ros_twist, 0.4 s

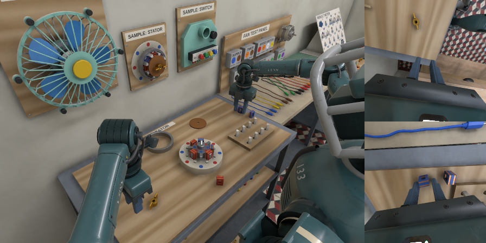R 546 -350 34, -1 0 -100, -98 -18 1, 32. L 370 328 158, 0 0 -100, -100 -1 0, 24. Base. Camera 39 463 642, 60 -54 -59, -67 -74 -1

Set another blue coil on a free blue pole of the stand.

right_twist: {linear: {x: 0.000, y: -0.001, z: -0.001}, angular: {x: 0.00, y: 0.00, z: 0.00}}
right_gripper: {position: 0.000}
left_twist: {linear: {x: 0.000, y: 0.000, z: 0.000}, angular: {x: 0.00, y: 0.00, z: 0.00}}
left_gripper: {position: 0.024}
cmd_vel: {linear: {x: 0.000, y: 0.000}, angular: {z: 0.000}}
